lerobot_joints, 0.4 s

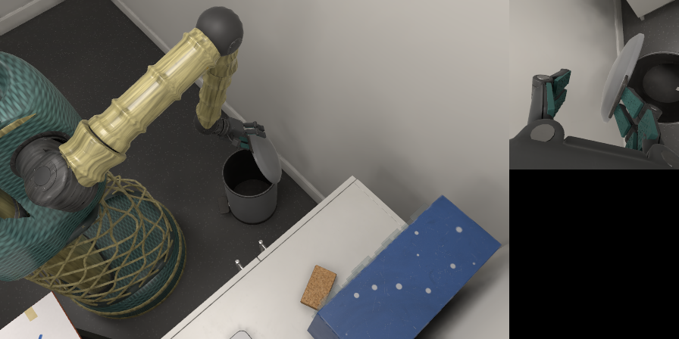R joints 109 0 14 118 -141 -59 83, 672 -186 620, 62 -34 -71, -62 34 -70, 80. Torso joints 569. Camera 162 -873 2006, 27 37 -89, 76 -65 -4
{"j1.pos": 109.0, "j2.pos": 0.2, "j3.pos": 13.9, "j4.pos": 118.1, "j5.pos": -141.5, "j6.pos": -59.4, "j7.pos": 83.1, "grip.pos": 72, "t1.pos": 568.5}

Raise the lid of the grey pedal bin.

{"j1.pos": 112.8, "j2.pos": 4.0, "j3.pos": 10.7, "j4.pos": 111.1, "j5.pos": -140.3, "j6.pos": -47.3, "j7.pos": 75.3, "grip.pos": 72, "t1.pos": 568.5}
